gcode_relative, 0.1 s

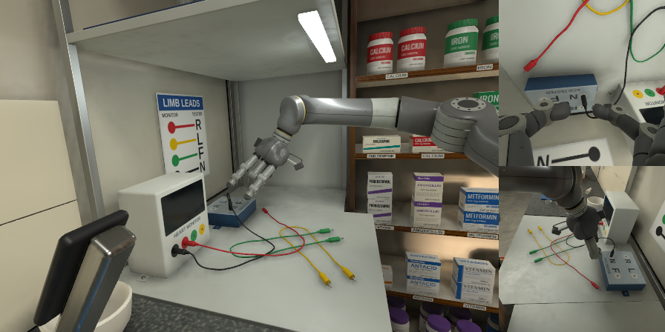R 763 315 115, 19 49 -85, -77 61 17, 31, tips 0 -28 158, 30 124 157, 0 26 161, -30 125 157. Base. Camera -29 563 352, 94 -29 -19, -30 -95 -6

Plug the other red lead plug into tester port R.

G91 G1 X16.0 Y-14.2 Z-11.3 A-0.7 B-0.9 C-0.2 S31.5
